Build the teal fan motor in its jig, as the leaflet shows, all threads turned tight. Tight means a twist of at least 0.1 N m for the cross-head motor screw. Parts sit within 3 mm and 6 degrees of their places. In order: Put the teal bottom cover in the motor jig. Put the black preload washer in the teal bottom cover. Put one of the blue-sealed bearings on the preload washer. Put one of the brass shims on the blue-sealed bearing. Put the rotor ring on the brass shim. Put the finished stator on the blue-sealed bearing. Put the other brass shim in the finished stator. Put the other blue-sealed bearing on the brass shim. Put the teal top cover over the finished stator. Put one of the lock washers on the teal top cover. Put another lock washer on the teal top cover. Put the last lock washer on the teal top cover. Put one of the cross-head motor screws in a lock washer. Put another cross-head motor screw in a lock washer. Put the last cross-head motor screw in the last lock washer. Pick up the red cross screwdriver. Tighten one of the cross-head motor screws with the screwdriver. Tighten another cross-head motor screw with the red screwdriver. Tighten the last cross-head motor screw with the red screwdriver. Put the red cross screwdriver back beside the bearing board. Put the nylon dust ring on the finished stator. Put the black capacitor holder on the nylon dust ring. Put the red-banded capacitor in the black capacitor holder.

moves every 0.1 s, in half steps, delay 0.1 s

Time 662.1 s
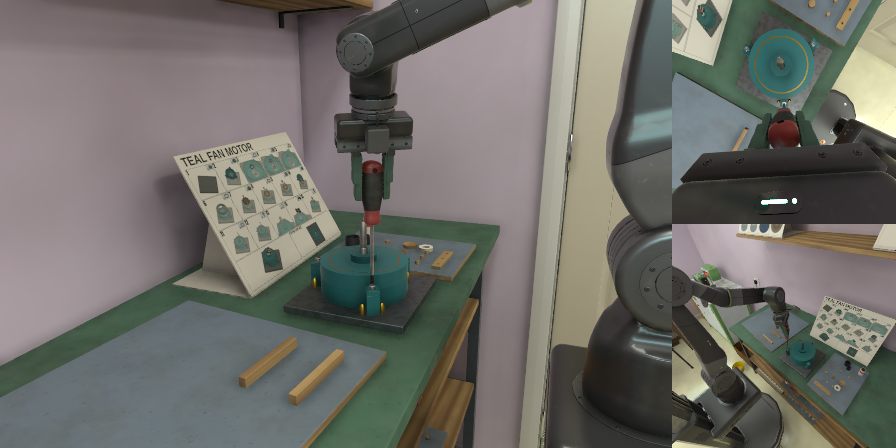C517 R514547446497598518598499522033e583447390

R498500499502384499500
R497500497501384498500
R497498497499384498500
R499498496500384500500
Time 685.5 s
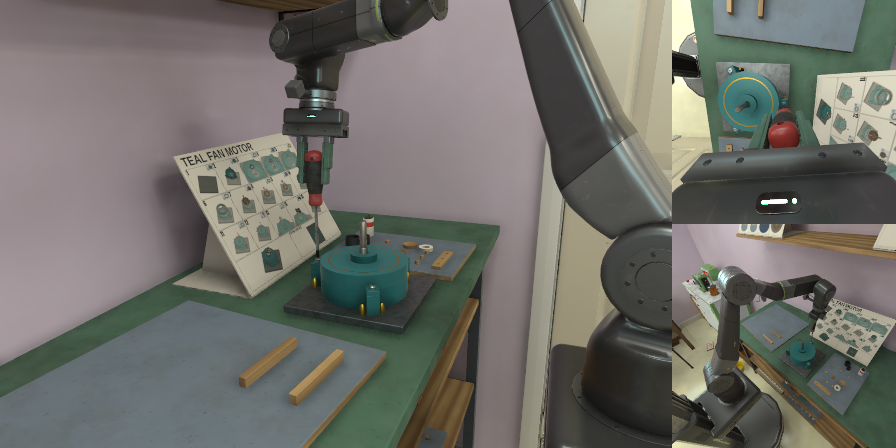C517 R490547477493598483405499530033e552461420

R500508500500524500500
R500504500501548502500
R499504502501580502500
R497504503500604500500
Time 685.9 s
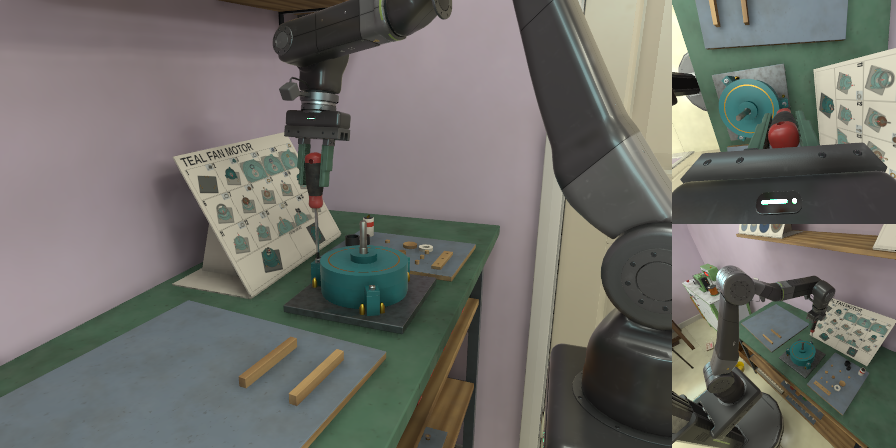C517 R489548477490598484412499547033e553461419

R497504503502616499500
R499504504502618499500
R502504506500620500500
R502504506500620500500
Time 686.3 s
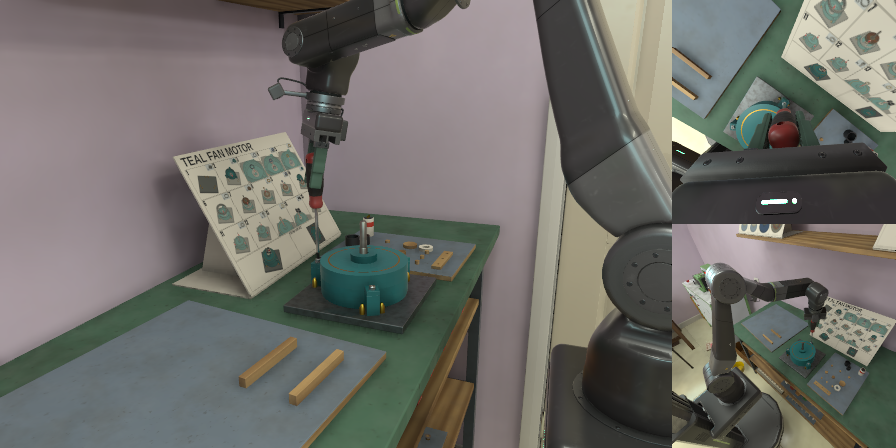C517 R489548478482598497473498596033e557457415

R503504503500618500500
R504504505500618500500
R505504503498620501500
R507504502498620501500
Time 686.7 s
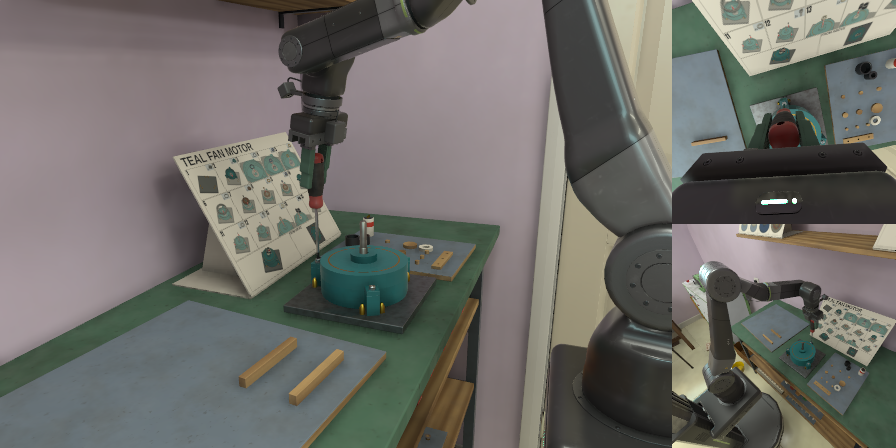C517 R489548479487598513566499575033e558456411

R506504500500618500500
R506504500500618500500
R508504498500618500500
R507504496501620502500
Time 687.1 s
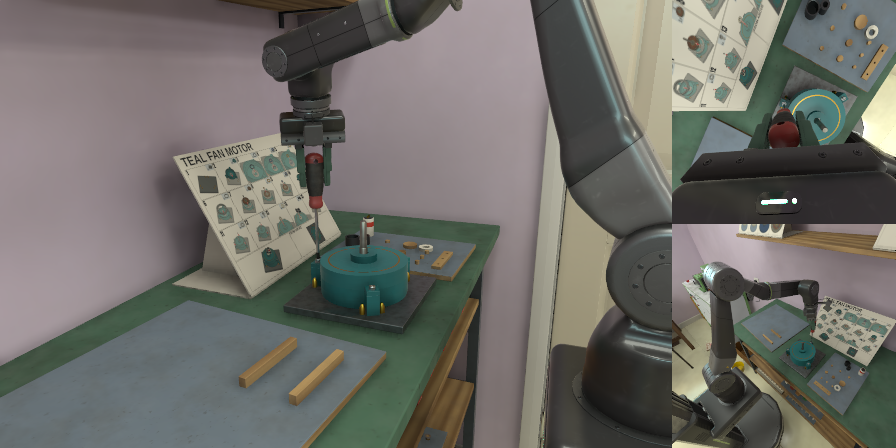C517 R490548479502598519600498498033e554458411

R507504496501620502500
R506504494501618502500
R505504494501618502500
R504504493501620502500
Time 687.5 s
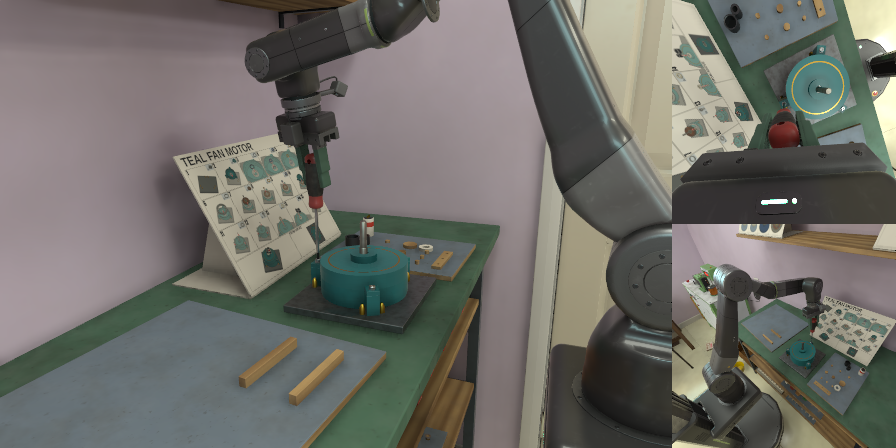C517 R491548479515598511563499422033e549461414

R502504493501620502500
R502504493501614502500
R500504494500592500500
R500504494500564500500
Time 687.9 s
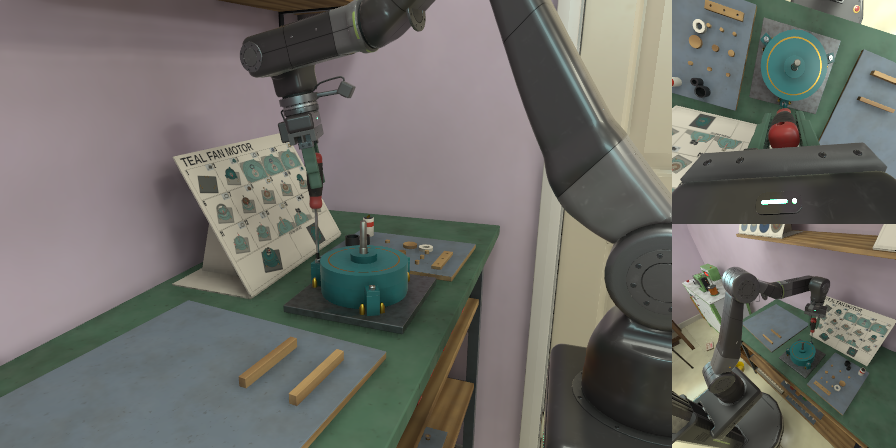C517 R492548478518598495483498401033e545464418

R501504496502534499500
hold
R501504498501504502500
hold
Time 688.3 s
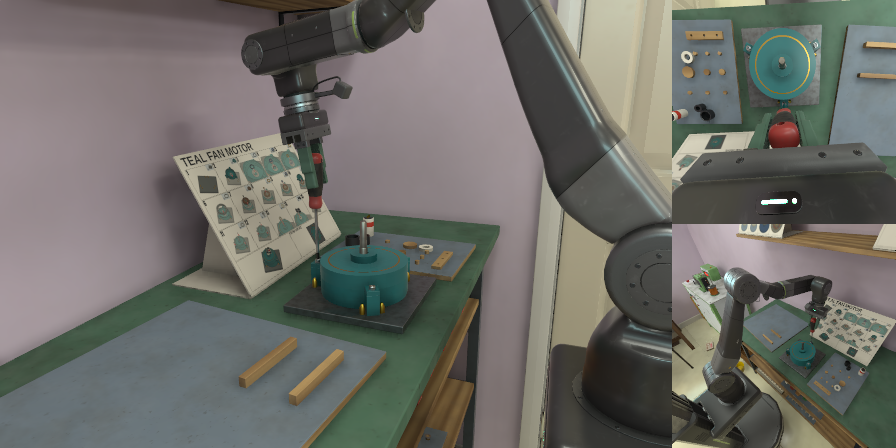C517 R491548477517598492463499407033e545465420

hold
R501494498500490500500
R502486499500480500500
R502486499501466502500
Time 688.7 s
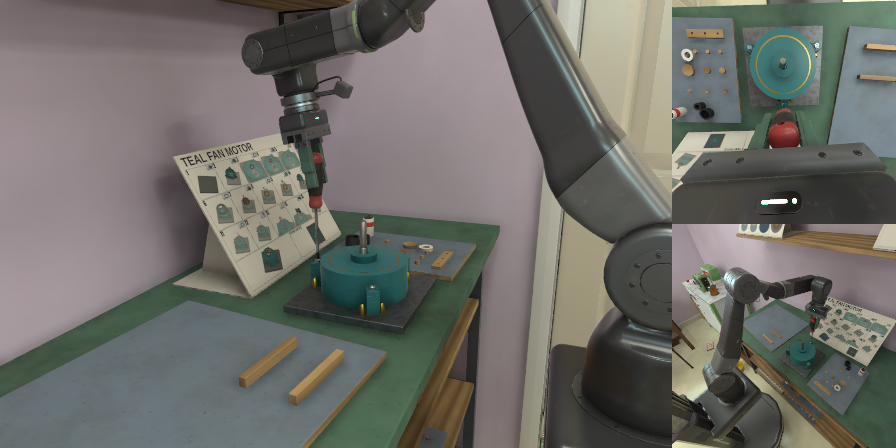C517 R492548477517598493467499406033e545465419

R502492499501448502500
R502498501502420499500
R501498504502398499500
R501498504500388500500
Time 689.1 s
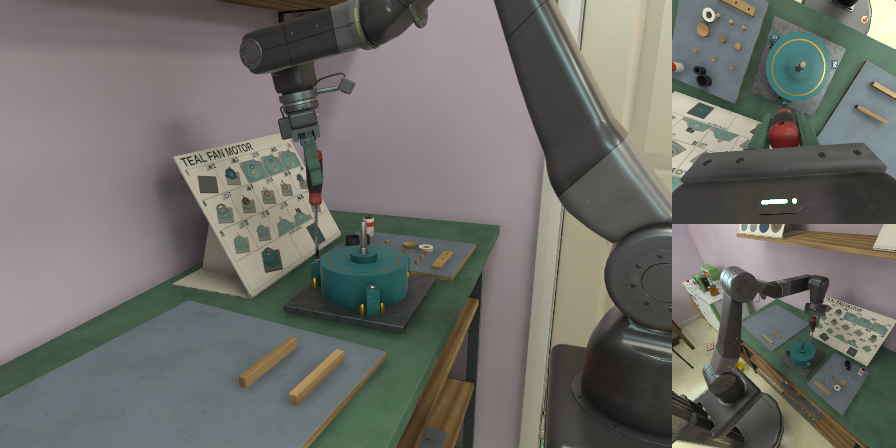C517 R492547478518598502514499401033e546463417

R501498504500386500500
R499498504500384500500
R497498503500384500500
R496498501500384500500
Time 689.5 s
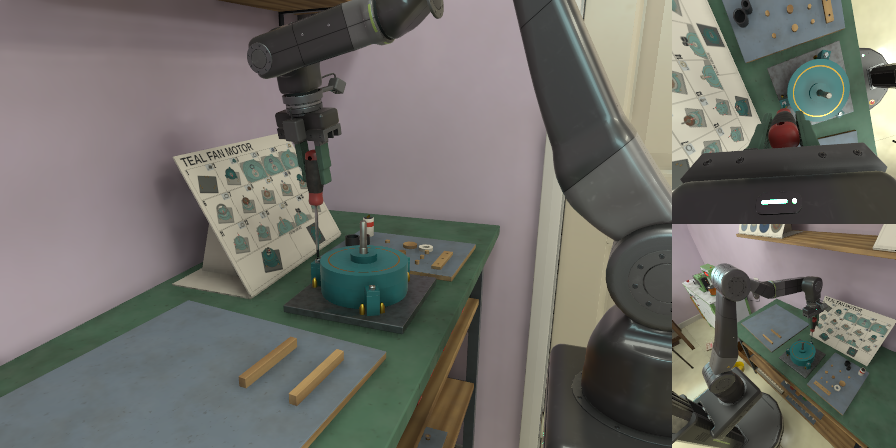C517 R491547479512598513578499437033e550460413

R496498499500386500500
R496498499500386500500
R496498499502384499500
R497498497500384500500
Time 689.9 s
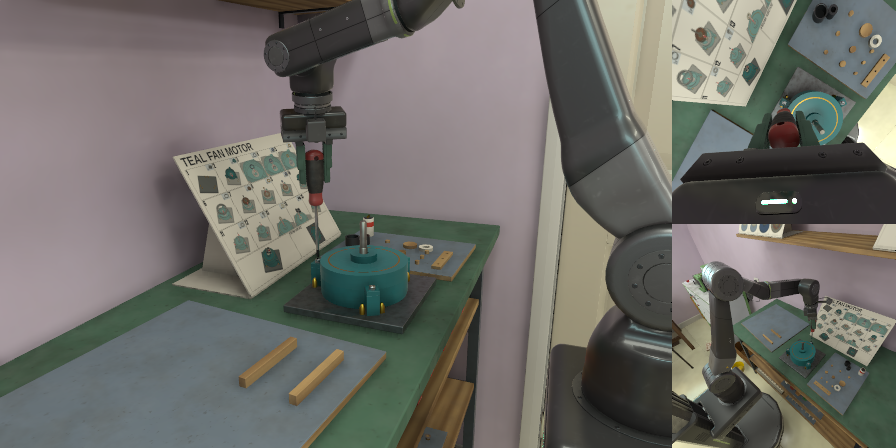C517 R490547479496598518596499528033e555457410

R498498494500384500500
R496498495500384500500
R498498494500384500500
R500498492500384500500
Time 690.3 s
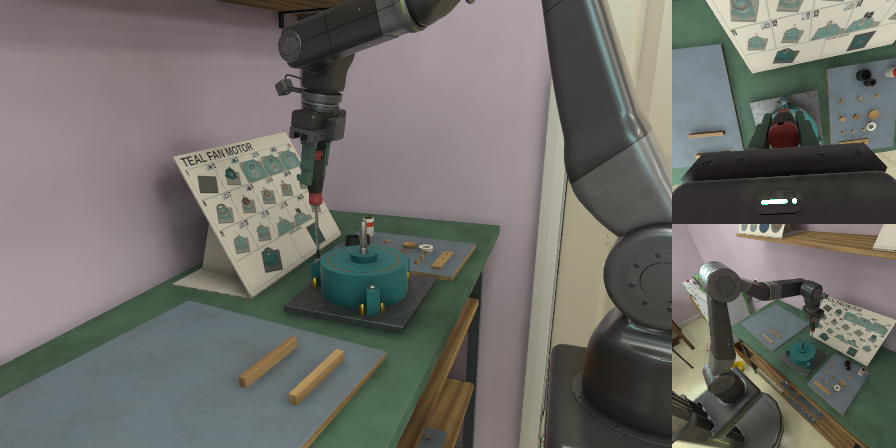C517 R489547479484598509541499591033e559456411

R501498491500384500500
R502498493502384499500
R502498493500384500500
R504498493500384500500
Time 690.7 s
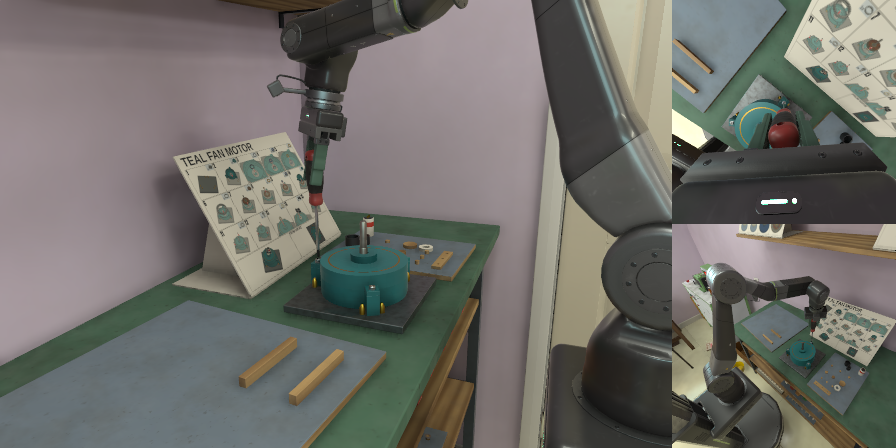C517 R489547478483598494457498590033e557458415

R506500494500390500500
R507498496501412502500
R505498496500438500500
R503500497500468500500
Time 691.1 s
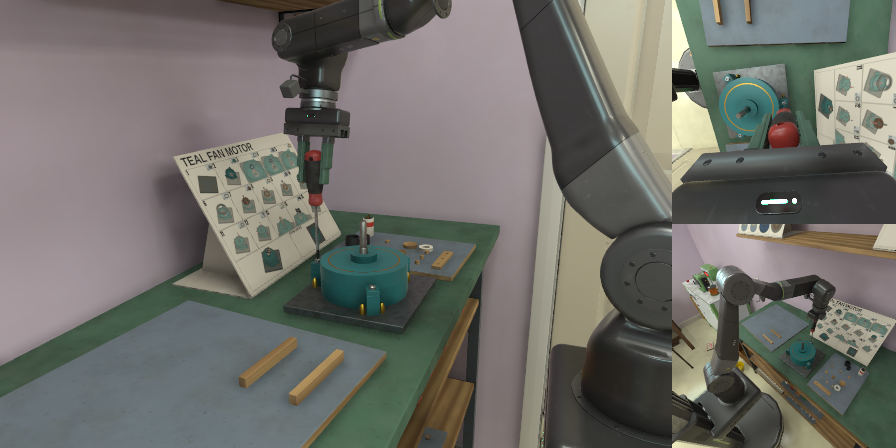C517 R489547477491598484410499544033e553461419

R501504498500490500500
R501506498
R501508498500504500500
R499506498502524499500
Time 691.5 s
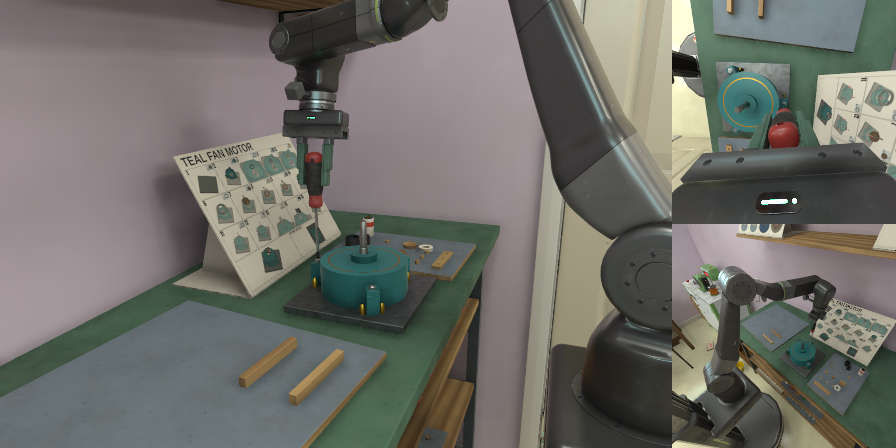C517 R490548477493598483405499531033e552461420

R498502501502548501500
R499504502501580502500
R497504505500604500500
R497504505500616500500
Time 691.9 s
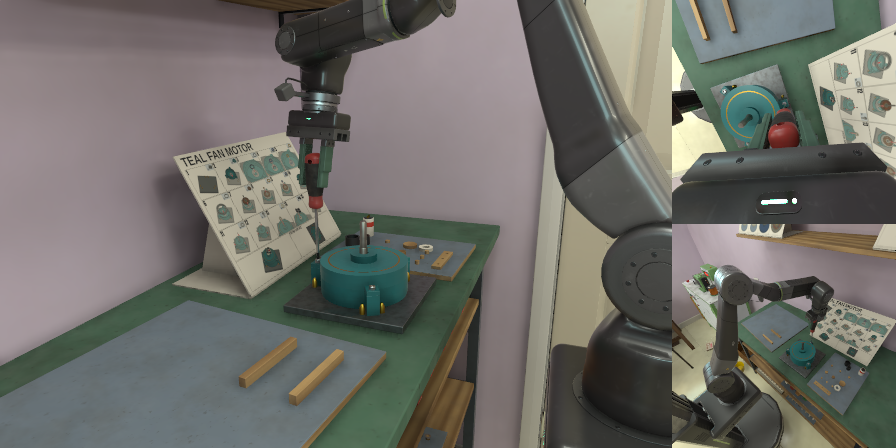C517 R489548477486598487427499569033e554460419

R499504504502618499500
R501504504502620499500
R502504506500620500500
R504504505500618500500
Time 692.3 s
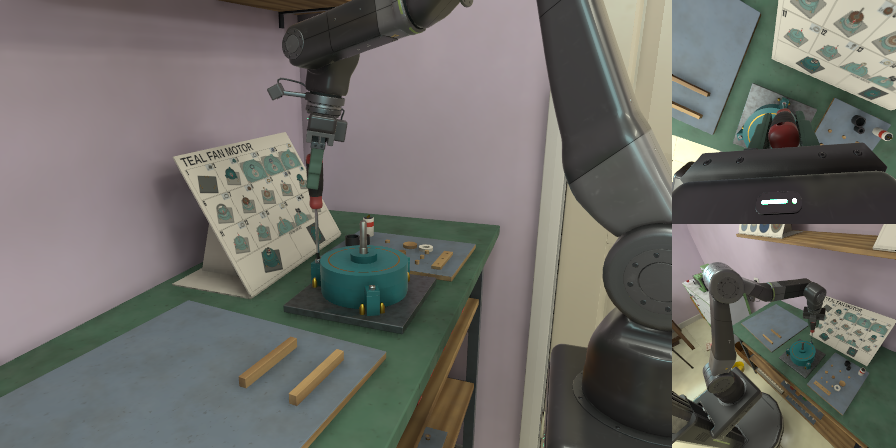C517 R489548478481598501495498600033e558457414

R504504505500618500500
R506504505500620500500
R507504502498620501500
R506504500500618500500
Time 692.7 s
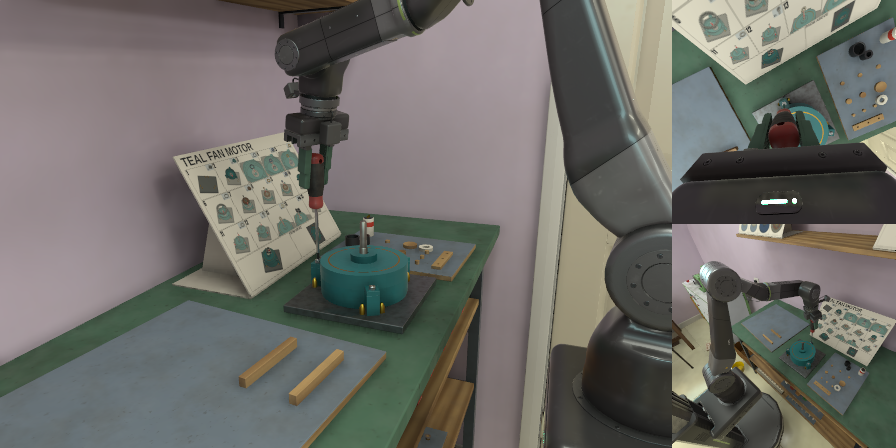C517 R489548479490598516581499559033e557456411

R508504500500618500500
R508504498498618501500
R508504498499620502500
R507504496501620502500
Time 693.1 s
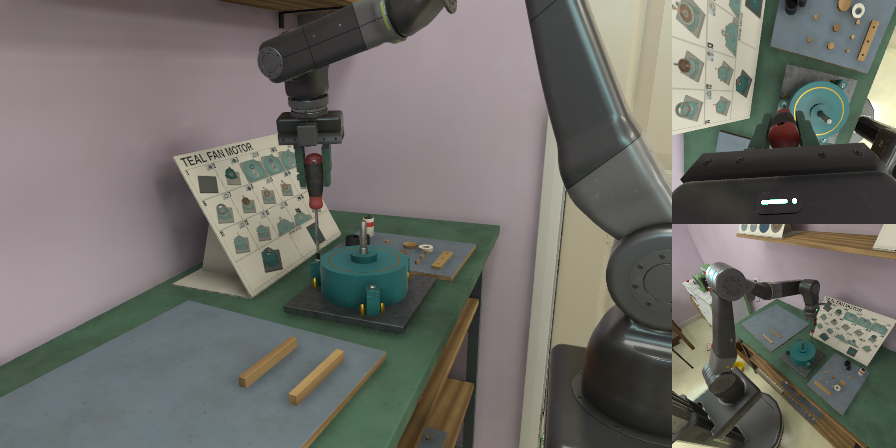C517 R491548479506598517597498476033e553458411

R506504494501618502500
R504504493501618502500
R504504493500620500500
R502504493500620500500
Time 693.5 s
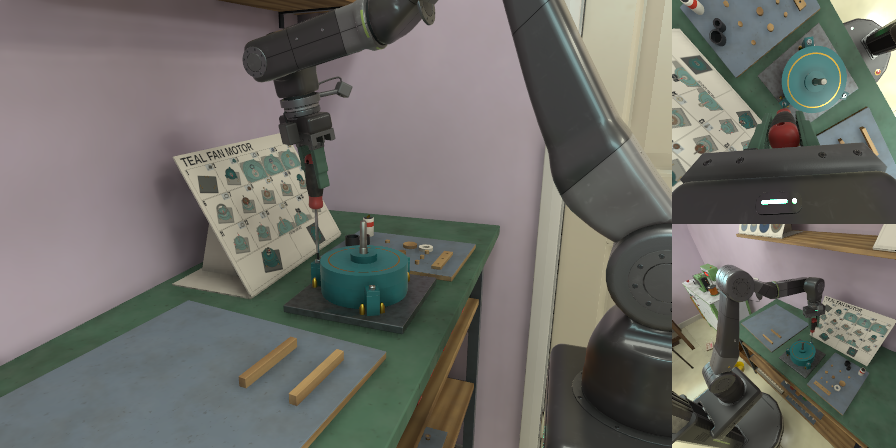C517 R492549479517598507544499410033e547462415

R501504491501614502500
R501504491502592501500
R500504494500564500500
R499504498500534500500
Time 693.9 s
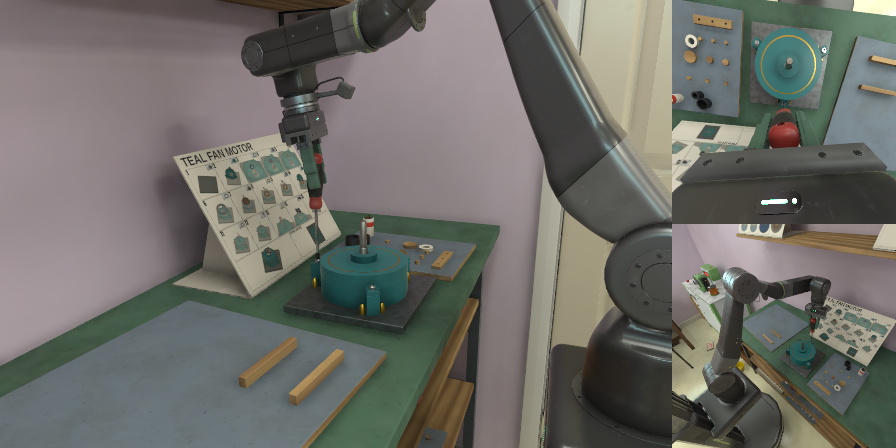C517 R492549477517598494472499404033e545464419

hold
R501504498
hold
R501502498
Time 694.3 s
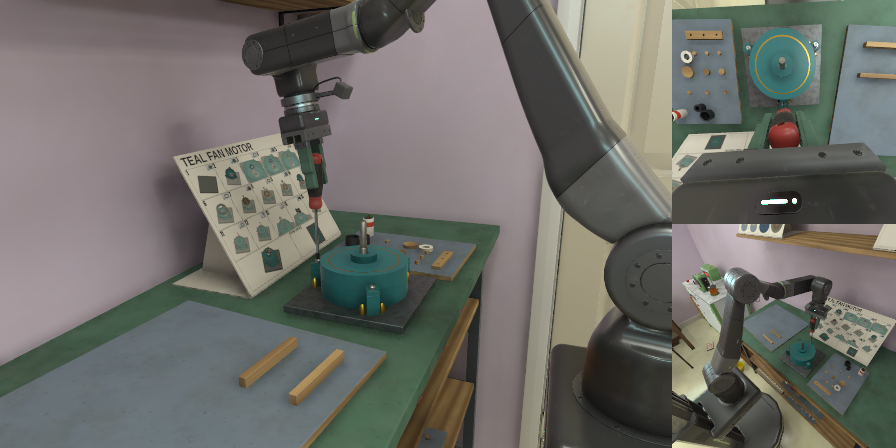C517 R492549477517598492463499407033e545465420

R501494498501492502500
R502486499501482502500
R502486499501466502500
R504492501500448500500
R502498501502422499500
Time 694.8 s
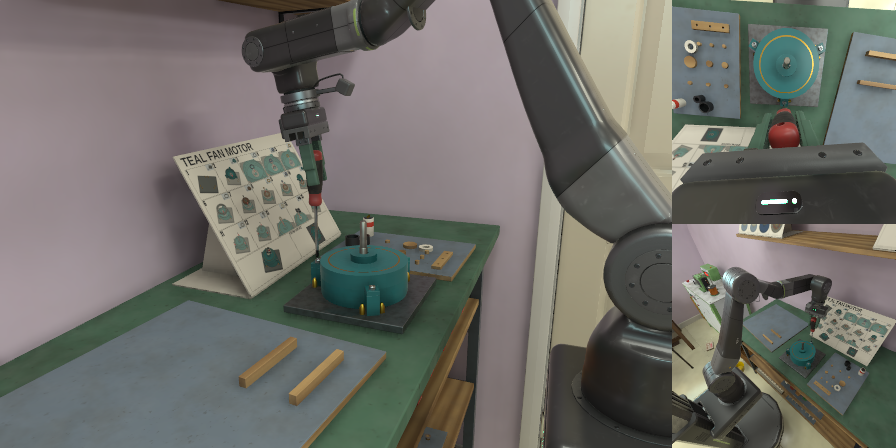C517 R492547478517598494476498403033e546464419

R501498504500398500500
R501498504500386500500
R499498504500384500500
R499498502500386500500
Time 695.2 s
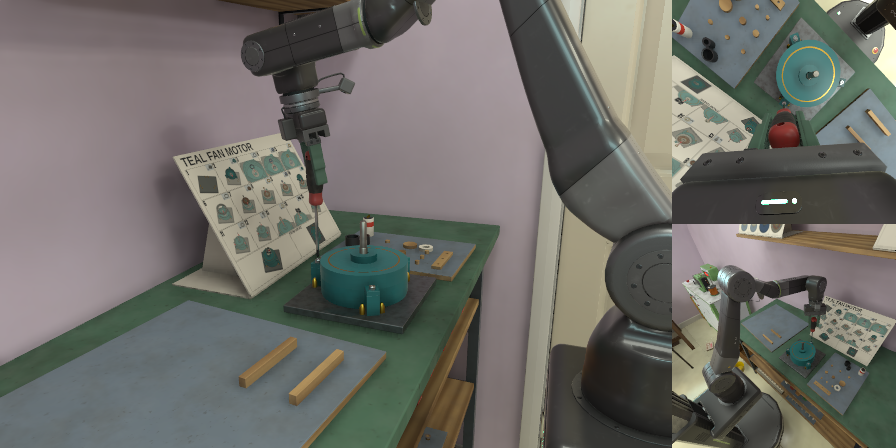C517 R492547479516598507545499410033e548462415

R497498503500386500500
R497498503501384502500
R496498501501384502500
R496498499502384499500
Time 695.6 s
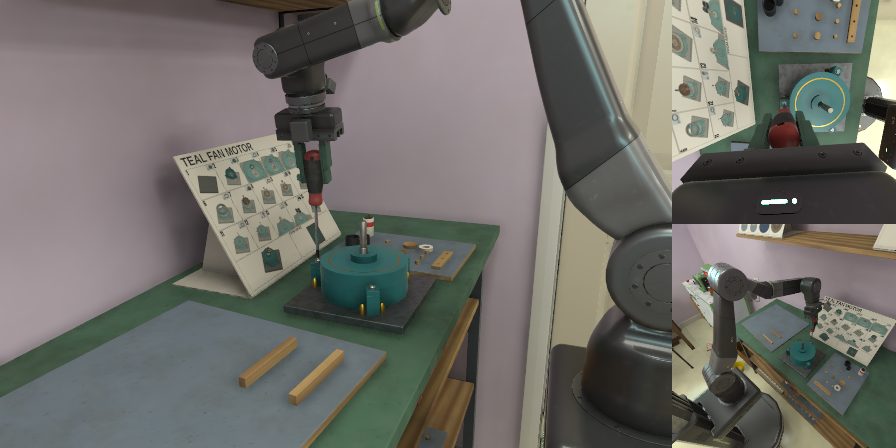C517 R491547480505598517597499476033e553459412

R495498497502384499500
R494498495500386500500
R496498495500386500500
R498498494499384498500
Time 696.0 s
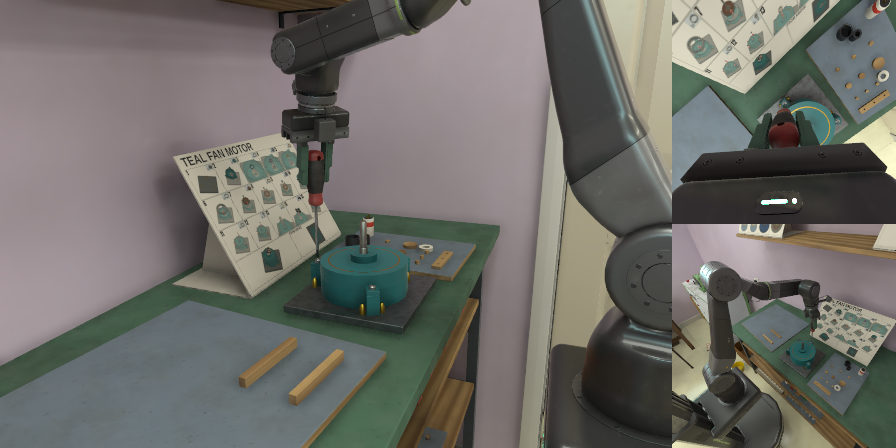C517 R489547479490598516582499558033e557456410

R498498494500384500500
R500500492500384500500
R501498491502384499500
R501498491502384499500
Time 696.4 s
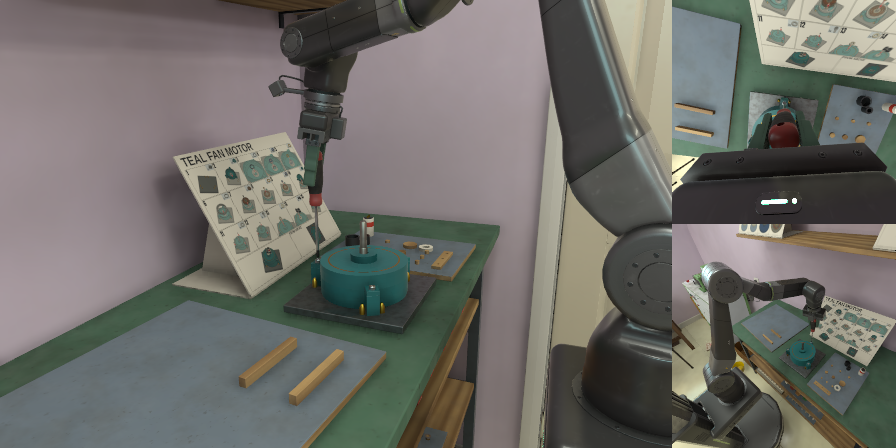C517 R489547478482598503510499600033e558457413

R504498493500384500500
R505498494500384500500
R506498494500388500500
R505498494500412500500
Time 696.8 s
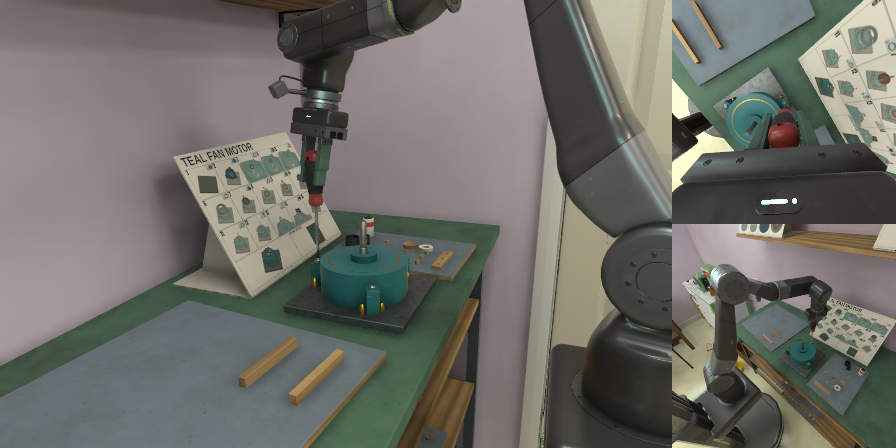C517 R489547477486598489430499572033e555459417

R505500496500438500500
R503500497500468500500
R503502497500490500500
R501506498
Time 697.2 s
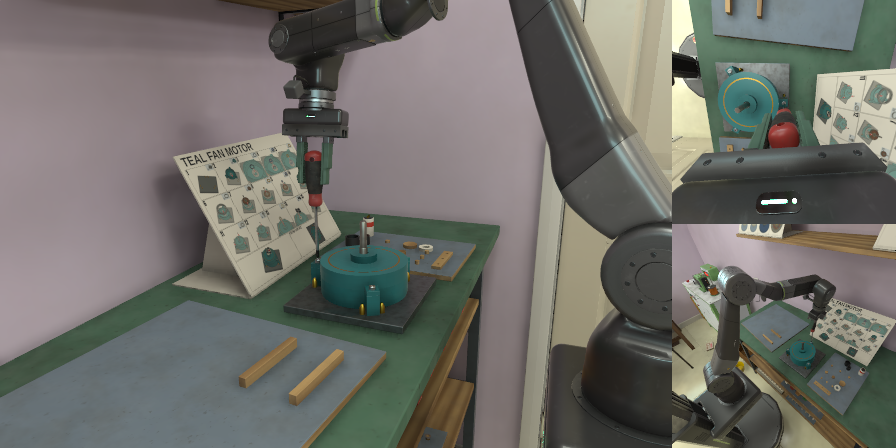C517 R489547477493598483405499532033e552461420

R501508498501504502500
R500506500500524500500
R498504501500548500500
R499504502502580499500
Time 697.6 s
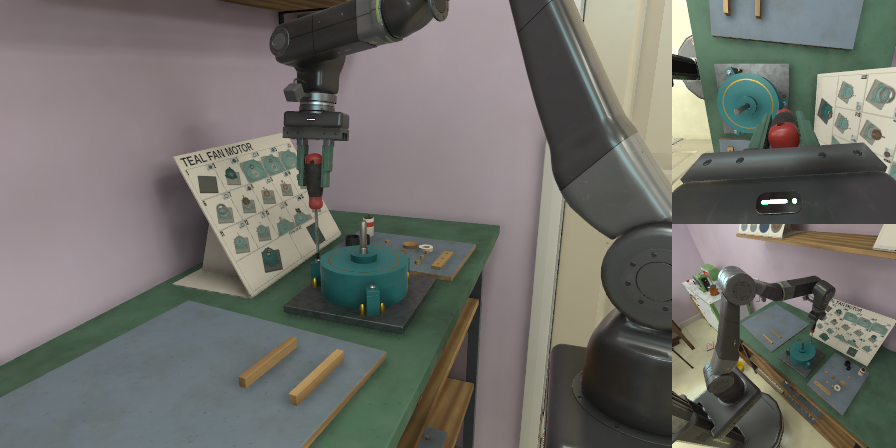C517 R490549476492598484407499537033e552461420

R497504503502604499500
R497504505502616499500
R500504506500620500500
R502504506500620500500
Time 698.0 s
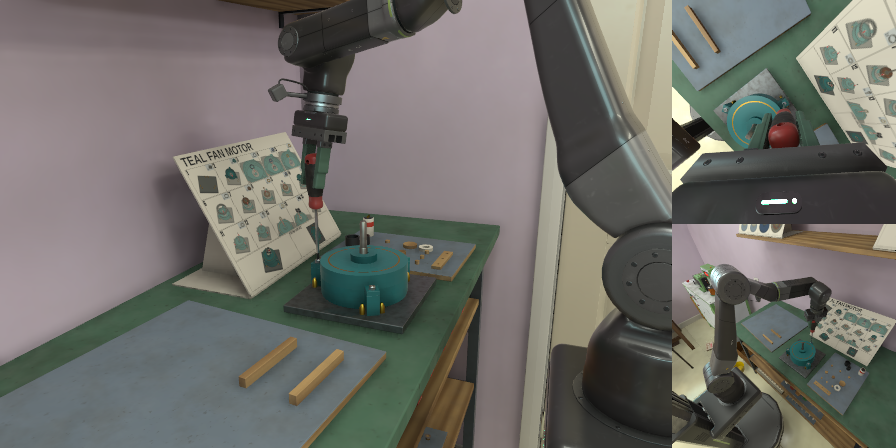C517 R489549477485598491443499582033e556459416

R502504506500618500500
R504504505500618500500
R504504505500620500500
R505504503500620500500
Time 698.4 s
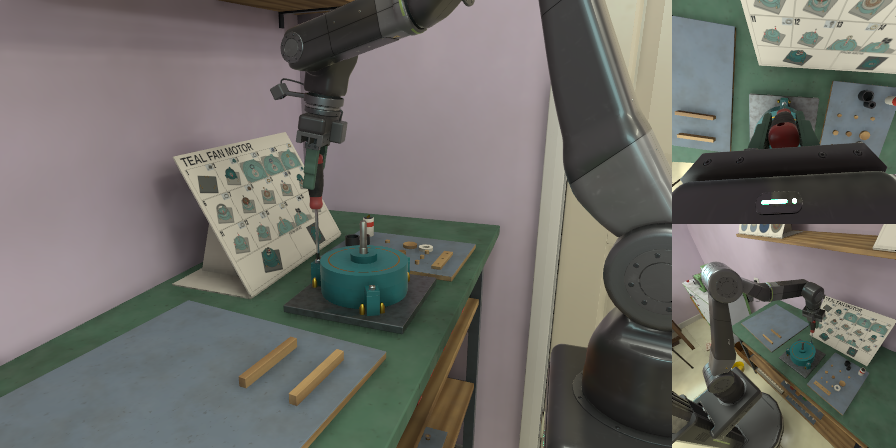C517 R489549479483598508537499593033e558456412

R507504502500618500500
R507504502500618500500
R508504500498620501500
R508504498500620500500
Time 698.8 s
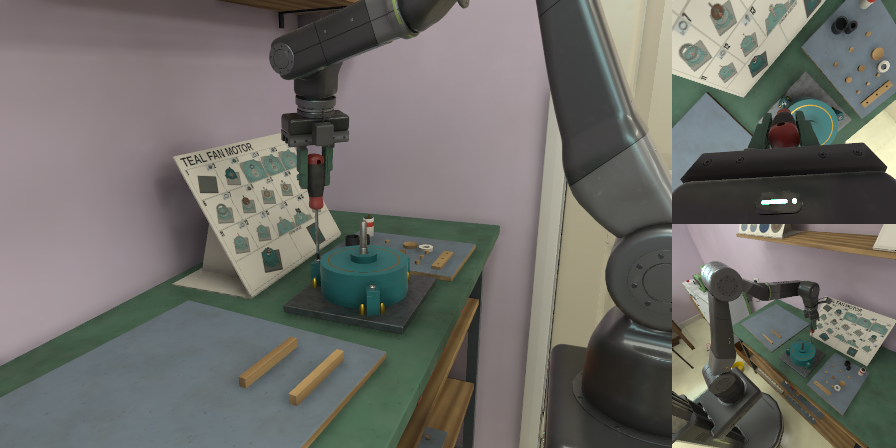C517 R490549480496598518595499531033e555457411

R507504496500618500500
R507504496501618502500
R506504494501620502500
R506504494501620502500
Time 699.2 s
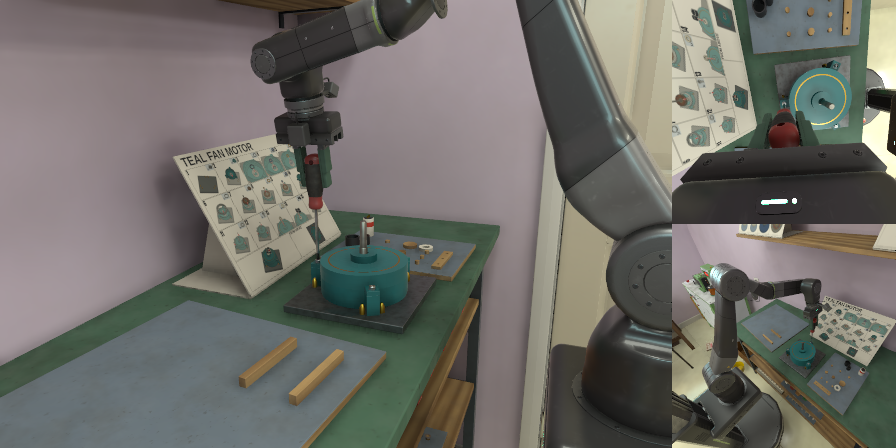C517 R491549479511598514584498447033e550460413

R504504493501618502500
R504504493501618502500
R501504491500614500500
R500504494500594500500
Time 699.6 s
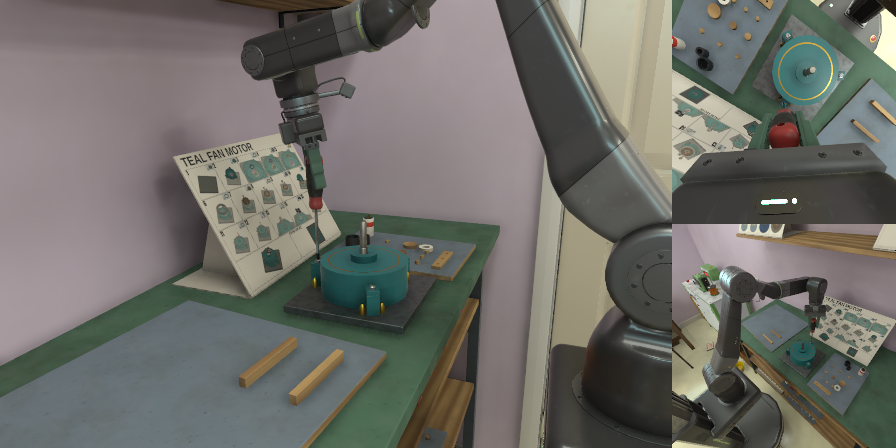C517 R492549478518598503524499403033e546464417

R500504494500566500500
R501504496502534501500
R501504498502512499500
hold
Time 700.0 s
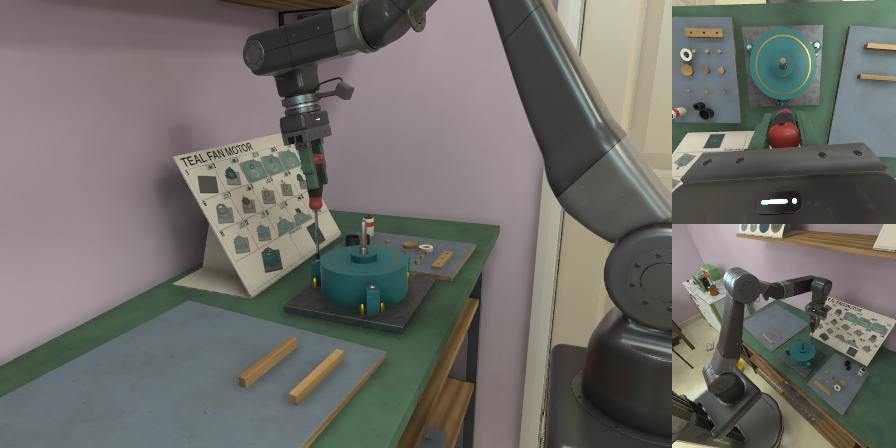C517 R492549477516598492464499407033e546465419

hold
R501494498501492502500
R502486499501482502500
R502486499501468502500
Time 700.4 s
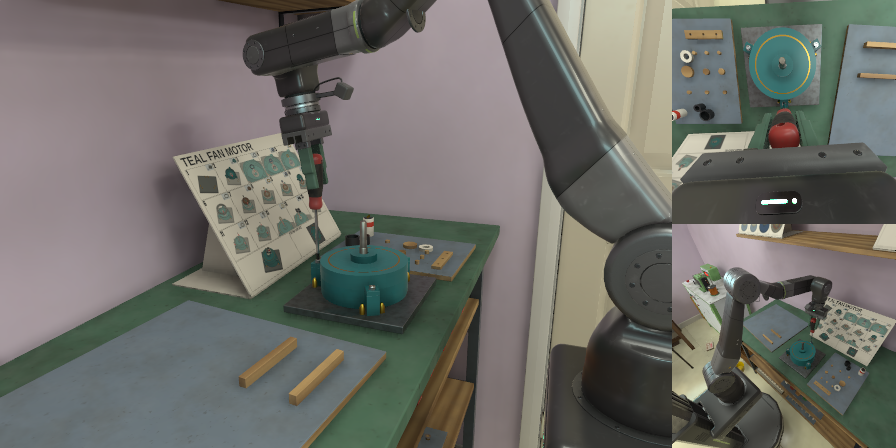C517 R492549477516598492463499407033e546465419

R502492499500454500500
R502498501502430499500
R503498503502408499500
R503498503500396500500
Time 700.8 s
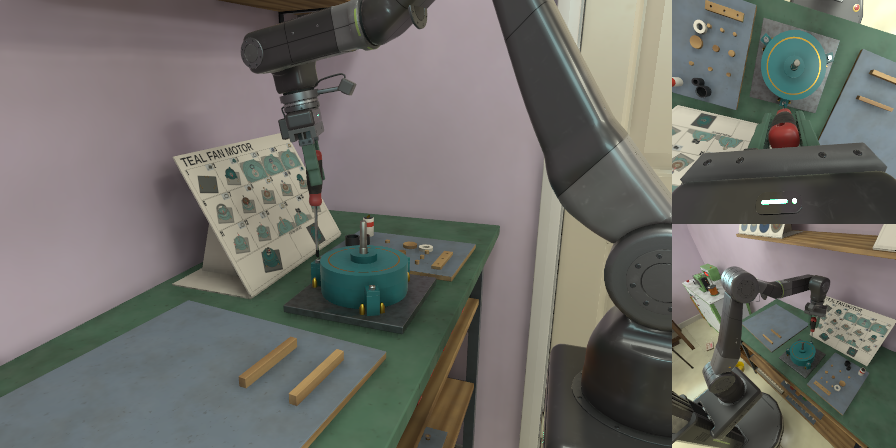C517 R492547478517598497491499400033e546463417

R499498504500392500500
R497498505500392500500
R497498503500394500500
R497500503500394500500
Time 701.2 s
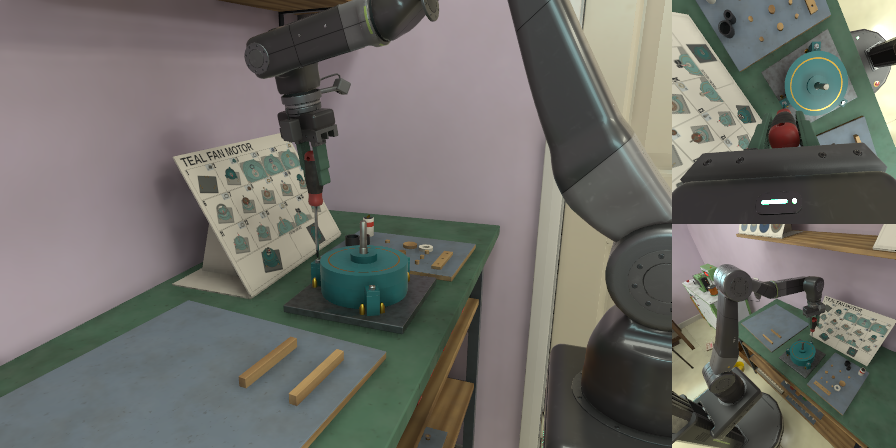C517 R491547479513598512571499430033e549461414

R496498501500392500500
R496498501500392500500
R496498499500394500500
R497500497500394500500
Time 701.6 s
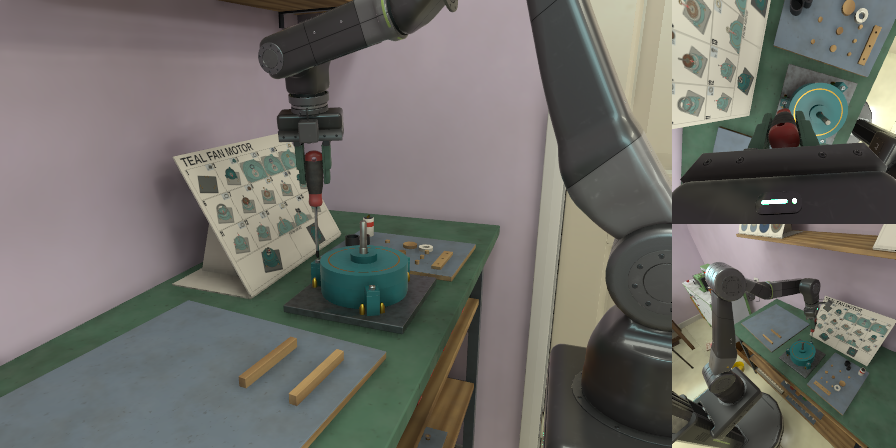C517 R490547480501598518600499502033e554458411

R496498495500392500500
R496498495500392500500
R496498495500398500500
R499498496500420500500
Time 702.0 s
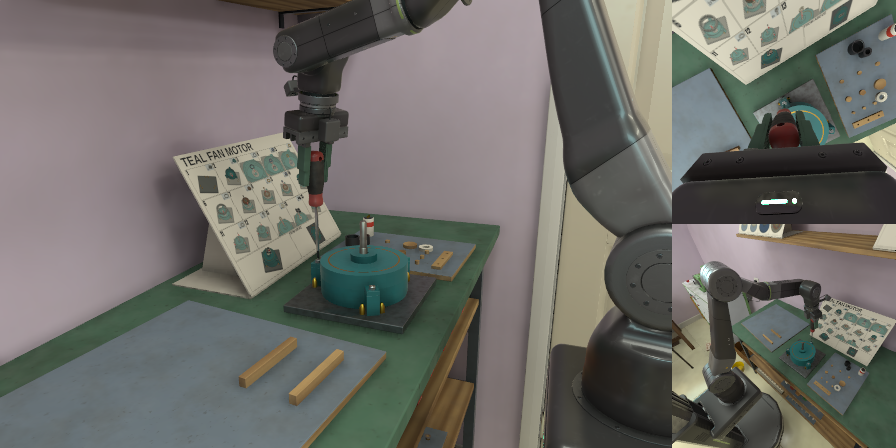C517 R489547479488598513568499573033e558456411

R501498496500446500500
R501500498500472500500
R501502498
R501506498502498499500
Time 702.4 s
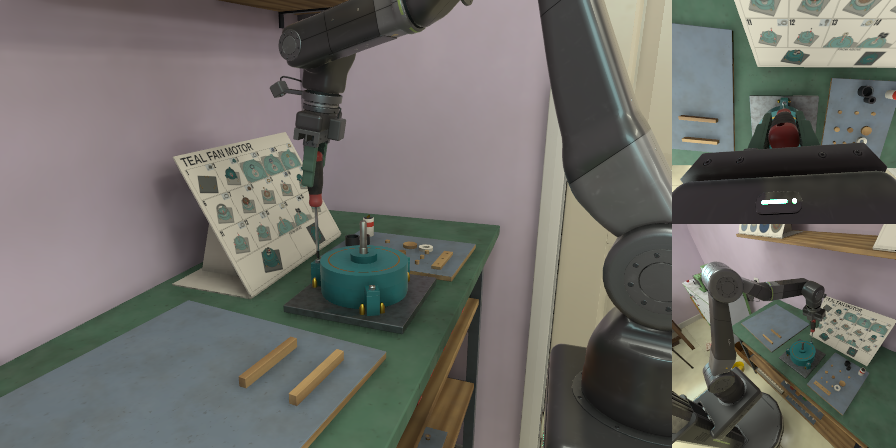C517 R489548479484598506531499595033e558457412

R501508498502502499500
R504506499500516500500
R504502501500536500500
R504504501500562500500
